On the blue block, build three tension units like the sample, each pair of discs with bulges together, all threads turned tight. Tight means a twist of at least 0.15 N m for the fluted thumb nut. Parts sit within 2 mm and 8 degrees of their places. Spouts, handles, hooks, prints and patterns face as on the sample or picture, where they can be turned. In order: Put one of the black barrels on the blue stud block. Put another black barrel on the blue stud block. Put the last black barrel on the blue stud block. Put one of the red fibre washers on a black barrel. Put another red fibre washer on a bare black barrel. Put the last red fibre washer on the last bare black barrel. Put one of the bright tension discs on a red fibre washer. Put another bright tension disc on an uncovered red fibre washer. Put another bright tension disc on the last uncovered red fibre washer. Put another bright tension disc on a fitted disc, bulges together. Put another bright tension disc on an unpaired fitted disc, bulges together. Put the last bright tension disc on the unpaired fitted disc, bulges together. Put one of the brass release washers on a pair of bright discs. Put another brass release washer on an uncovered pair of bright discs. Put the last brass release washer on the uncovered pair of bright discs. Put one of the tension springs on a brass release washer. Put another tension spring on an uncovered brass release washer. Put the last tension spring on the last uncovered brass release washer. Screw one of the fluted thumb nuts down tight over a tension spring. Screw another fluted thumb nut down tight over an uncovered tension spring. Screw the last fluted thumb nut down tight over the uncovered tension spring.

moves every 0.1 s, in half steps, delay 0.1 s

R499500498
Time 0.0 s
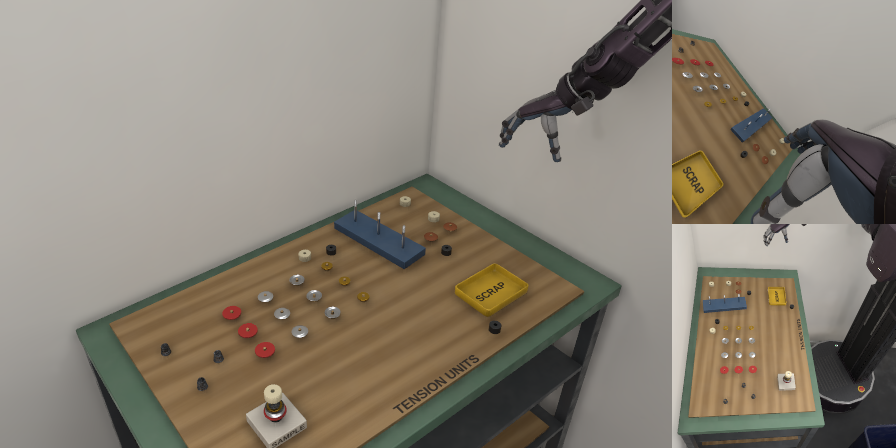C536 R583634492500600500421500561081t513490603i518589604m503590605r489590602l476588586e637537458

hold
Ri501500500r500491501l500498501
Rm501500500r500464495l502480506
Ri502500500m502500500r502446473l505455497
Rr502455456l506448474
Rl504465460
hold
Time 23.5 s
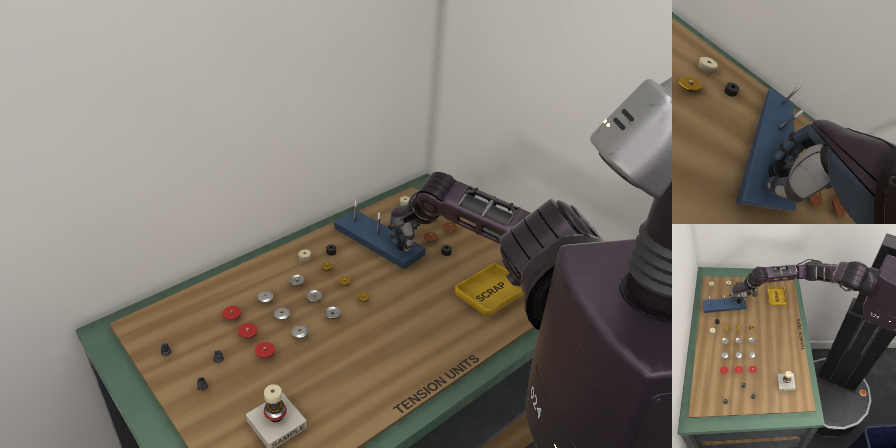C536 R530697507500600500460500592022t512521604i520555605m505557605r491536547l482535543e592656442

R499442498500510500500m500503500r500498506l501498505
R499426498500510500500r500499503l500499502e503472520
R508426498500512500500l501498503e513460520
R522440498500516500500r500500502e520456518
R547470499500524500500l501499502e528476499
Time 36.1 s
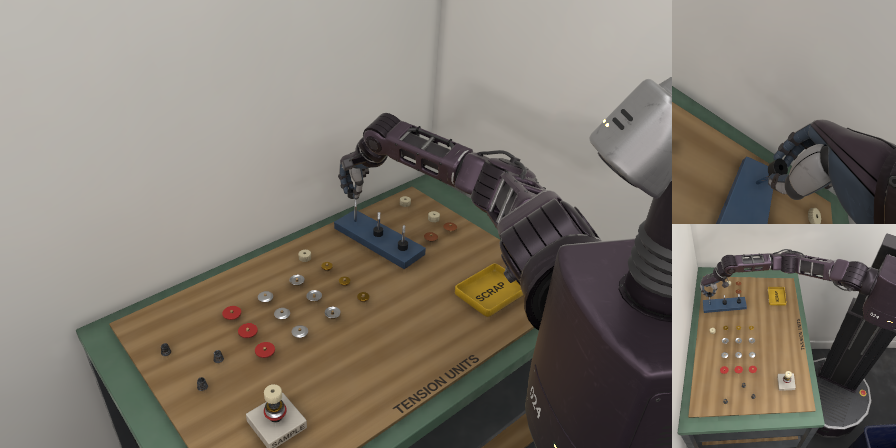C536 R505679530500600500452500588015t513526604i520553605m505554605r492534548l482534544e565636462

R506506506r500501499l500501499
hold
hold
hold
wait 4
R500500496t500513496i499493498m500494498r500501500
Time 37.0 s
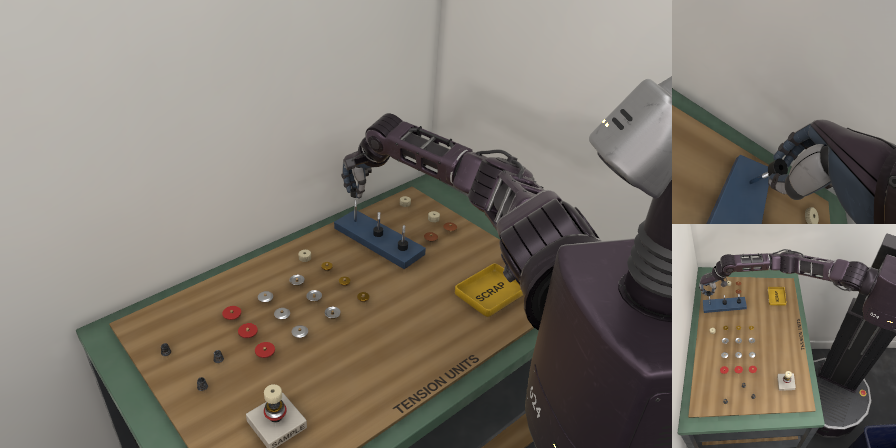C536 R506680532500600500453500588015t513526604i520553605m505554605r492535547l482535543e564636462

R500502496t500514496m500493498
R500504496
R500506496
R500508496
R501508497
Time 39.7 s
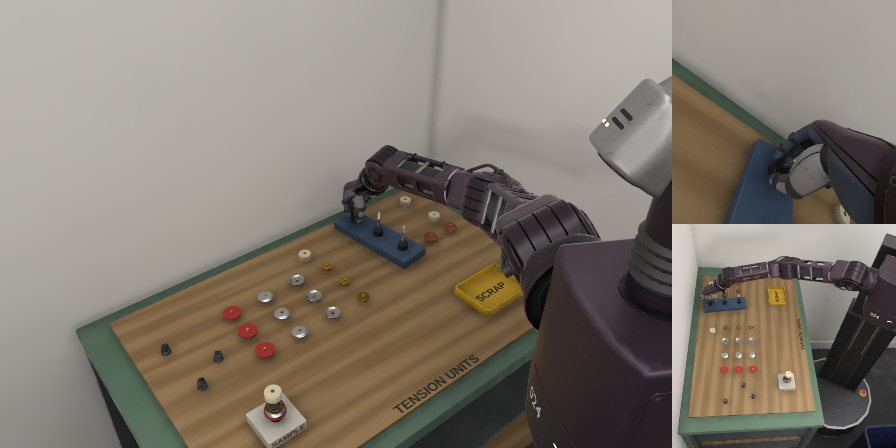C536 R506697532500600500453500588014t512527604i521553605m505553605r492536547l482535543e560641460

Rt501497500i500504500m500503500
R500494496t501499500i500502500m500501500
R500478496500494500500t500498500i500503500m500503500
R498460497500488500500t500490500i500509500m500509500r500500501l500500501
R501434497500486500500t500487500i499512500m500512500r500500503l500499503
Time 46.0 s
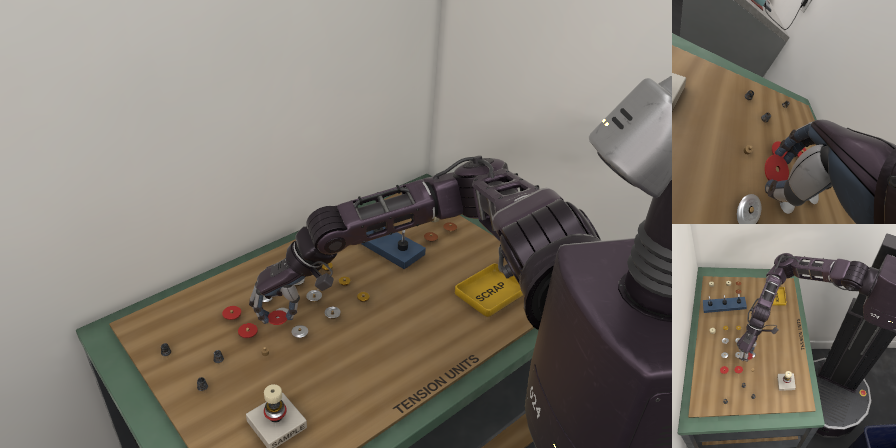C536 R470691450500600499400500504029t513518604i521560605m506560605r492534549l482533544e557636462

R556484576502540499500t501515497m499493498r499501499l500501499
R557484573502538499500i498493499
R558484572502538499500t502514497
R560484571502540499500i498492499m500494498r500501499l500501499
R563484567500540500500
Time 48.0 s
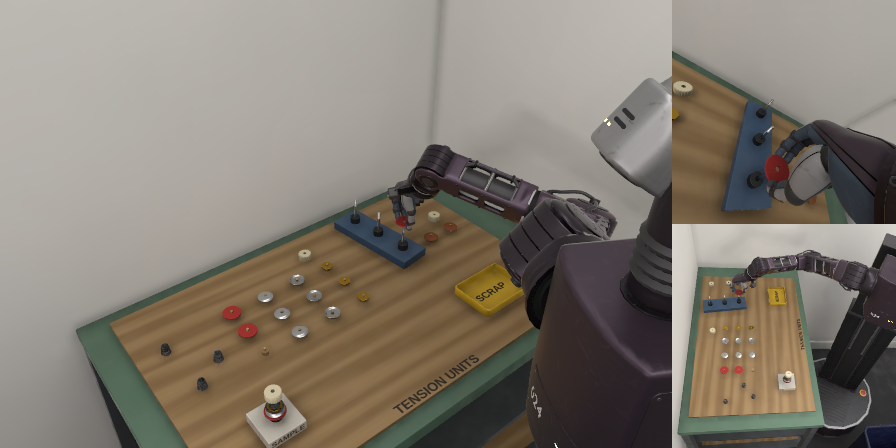C536 R531683507499600500475500597028t511518604i520559605m506560605r492536547l482535542e594647448

Ri499495499
hold
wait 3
Rt503510498
R498498497
hold
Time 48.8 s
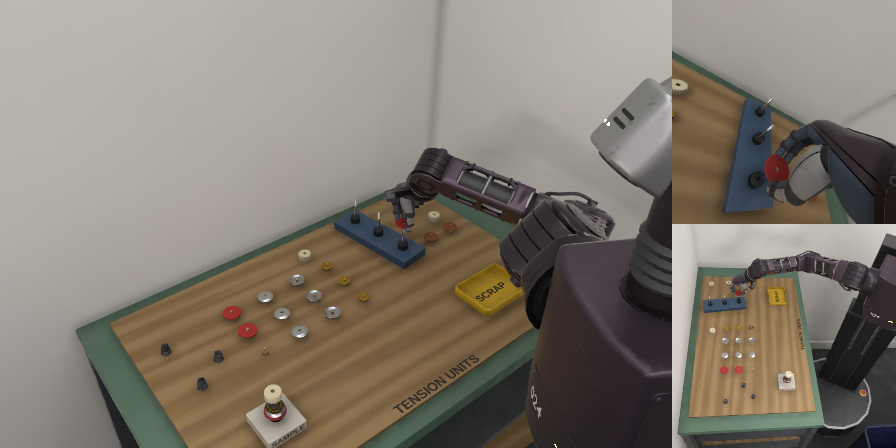C536 R531683507500600501476499597029t513518604i520559605m506560605r492536547l482535542e594648448

hold
R498500497
hold
R499500498
R500502500
R500504500
R500506500
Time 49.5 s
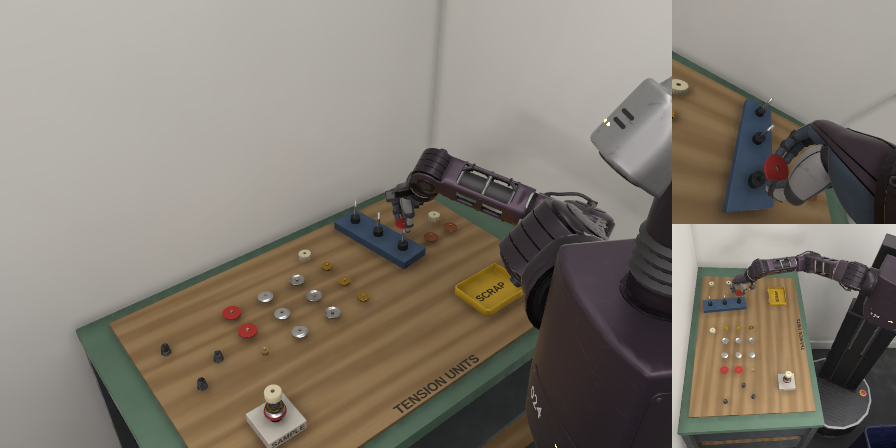C536 R531684507500600501476499597029t513518604i520559605m506559605r492536547l482535542e594648448

R499506498
R499506498
R499506498
R499508498
hold
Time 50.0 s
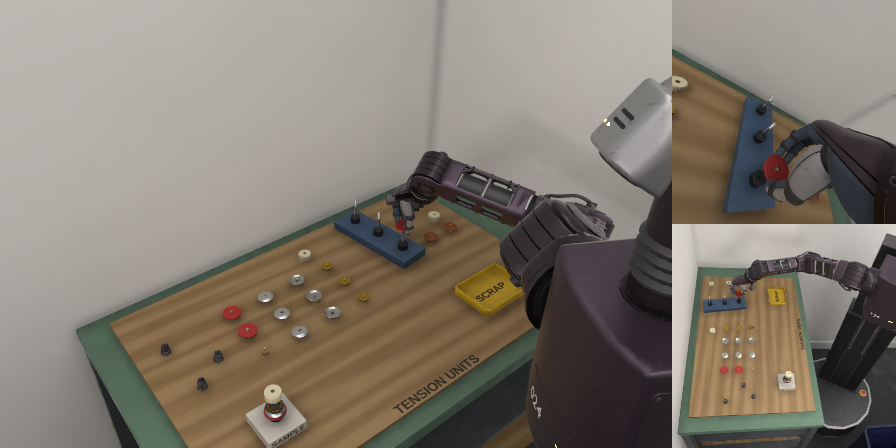C536 R531685507500600501476499597029t513518604i520559605m506559605r492536547l482535542e594649447

R498502497
hold
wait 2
R499512498
R499524498
R498532497
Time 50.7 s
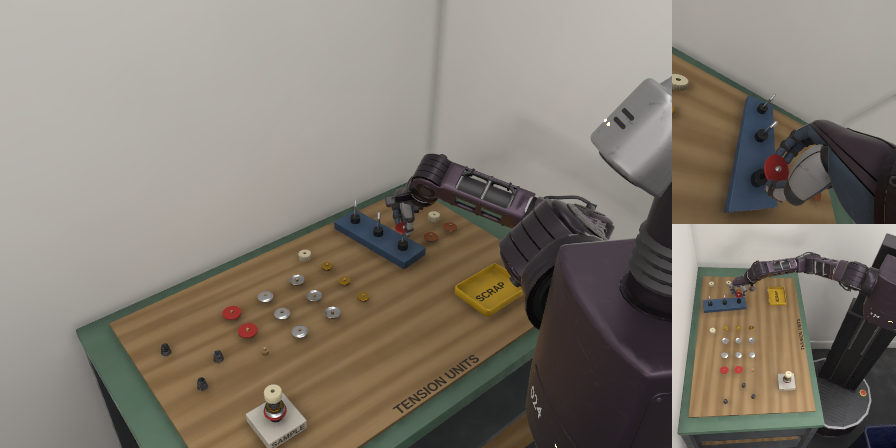C536 R531687507500600501476499597029t513518604i520559605m506559605r492536547l482535542e594649447

R498534497
R499532498
R499526498t500507499i499496499m500497499
Rt500503500i500499500m500499500
Rt500499500i500501500m500501500
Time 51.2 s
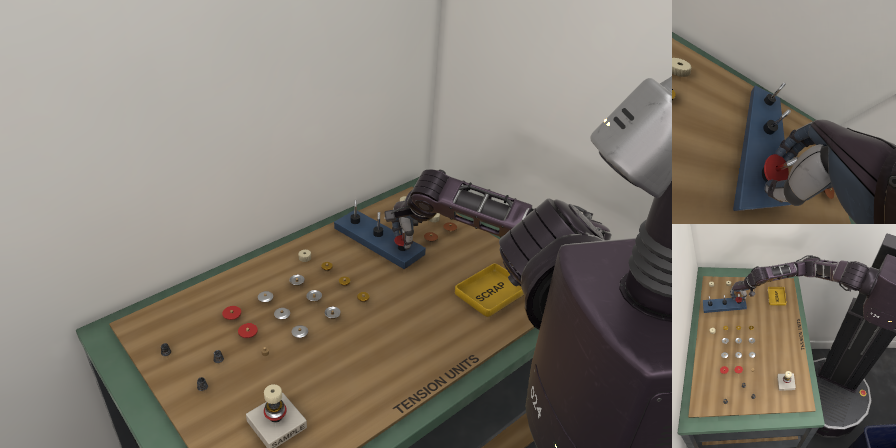C536 R531695507500600501476499597029t513518604i520559605m506560605r492536547l482535542e593652445

Rt500497500i500503500m500503500
R499494498t500495500i500505500m500505500
R499478498500496500500t500493500i500507500m500507500r500498502l500499503
R498458497500490500500t500495500i500505500r500497503
R498436497500488500500t500498500r500498506l501498505e514466515
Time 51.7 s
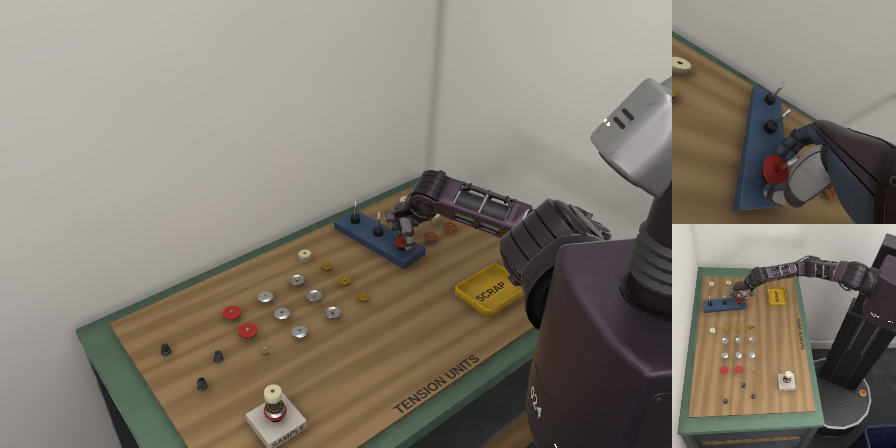C536 R531694507500600501475499597039t513513605i520565605m506565605r492536547l482535543e593652445

R496424493500486500500l500499502
R481436484500484500500r500500503
R461458470500480500500r500500502l500500501
R437484454499476498500r500500502
R418502440499472498500
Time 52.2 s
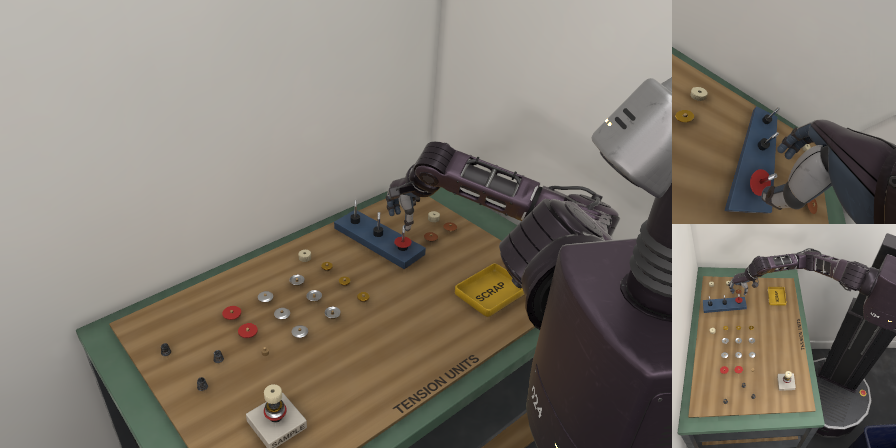C536 R527679504499600501463499593044t513511605i520567605m506568605r492534553l482533547e595645449

R409510432500470500500r500500502l500500501
R408512430500470500500l500500501e459498521
R408514430500470500500l500500501e454494524
R406514431500470500500l501500502e447492525
R406514431498470501500e442494524
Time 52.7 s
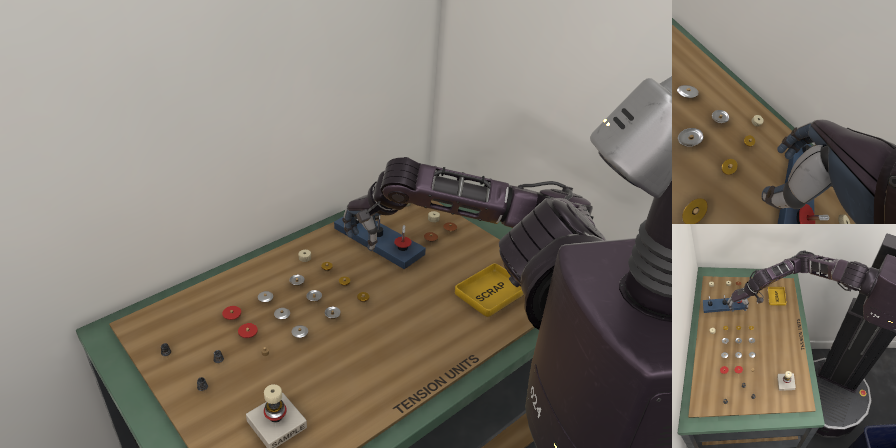C536 R506682488500600501441500580044t513511605i520567605m506568605r492534556l482533549e585645453

R405514429498468501500e436490523
R407514428498468501500e432486523
R407514428500470500500e425478523
R407514428500470500500e419474522
R406512431498470501500e414468517
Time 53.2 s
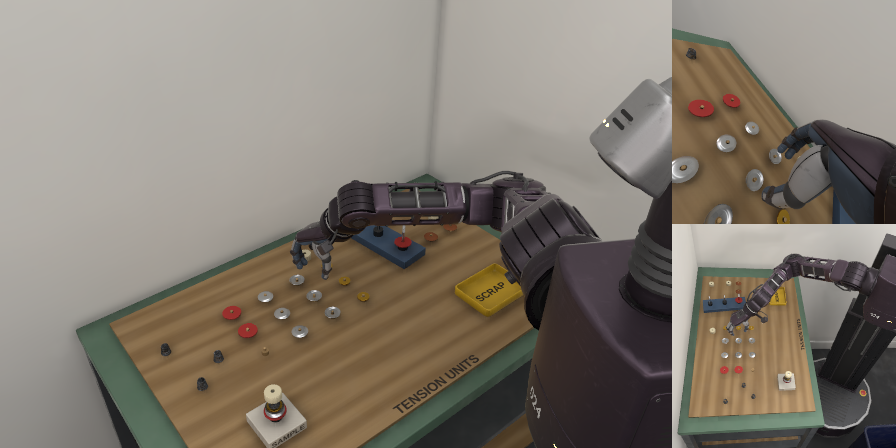C536 R482686471501600500421500562044t513511605i520567605m506568605r492534556l482533550e568642459

R409514432498470501500
R412514434498472501500
R423520444499474503500
R433526452499474503500
R455532465498478501500
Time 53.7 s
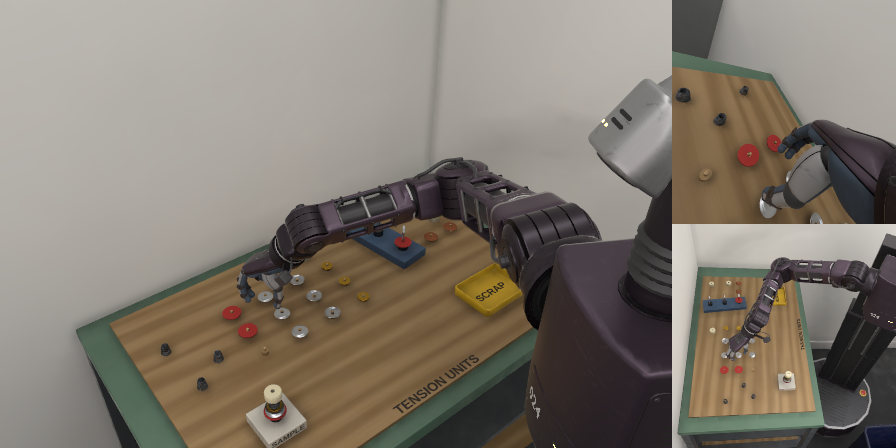C536 R460690455501600500409500540044t513511605i520567605m506568605r492534556l482533550e547637461

R476528480500482500500
R492518491
hold
hold
hold
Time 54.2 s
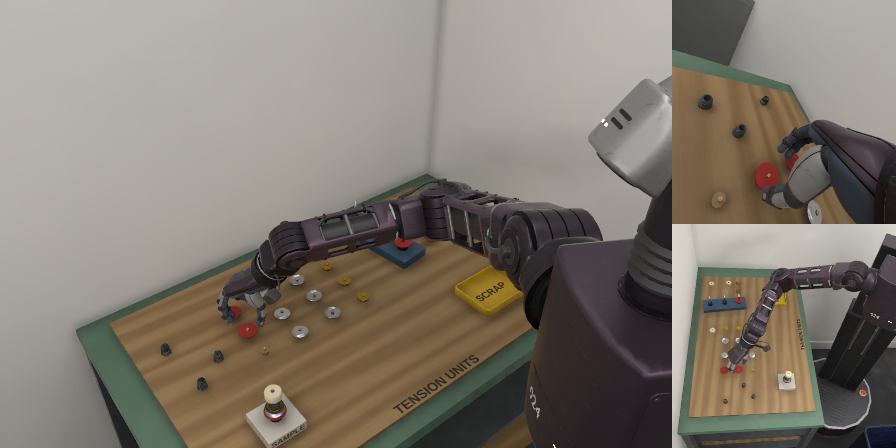C536 R454695450500600500404500529044t513511605i520567605m506568605r492534556l482533550e542643457

hold
hold
R502500499
hold
R502498499
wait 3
R501512497
R503526498
R503532498
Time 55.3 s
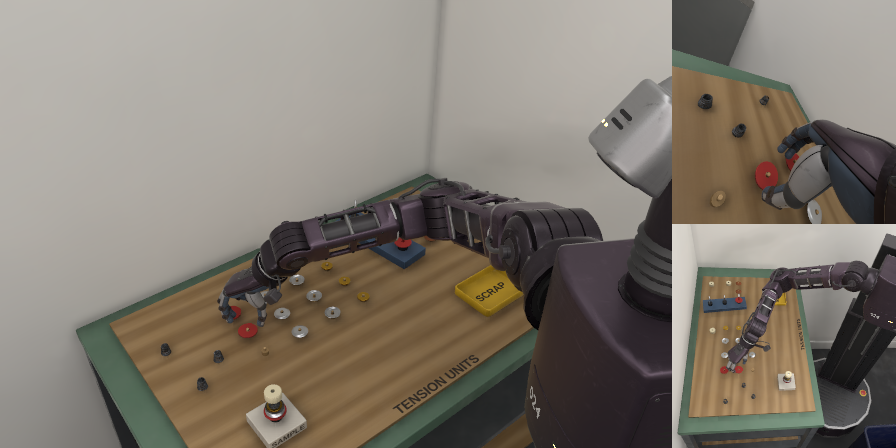C536 R454696450500600500404500529044t513511605i520567605m506568605r492534556l482533550e542644457

R501528497t500505500i500495500m500495500
R499516498
Rt500505500i500495500m500495500
R501502497t500505500i500495500m500495500
Rt500504500i500495500m500495500
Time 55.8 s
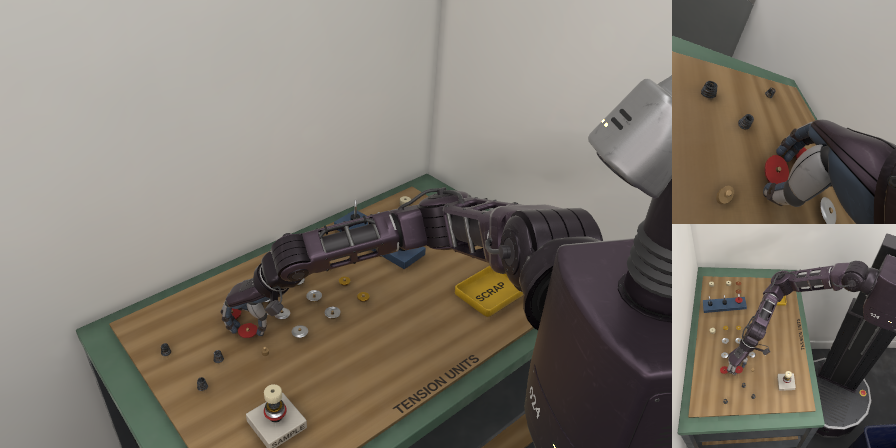C536 R454702450500600500404500529035t513515605i520563605m506563605r492534556l482533550e542647455

Rt500504500i500495500m500495500
Rt500501500i499500500m500499500
R502500499t500508498i499498499m500498499r500500499l500500499
Rt501514497i499496499m499496498r500500497l500500498
Rt501516496i499493499m499493498
Ri499493499l500500498
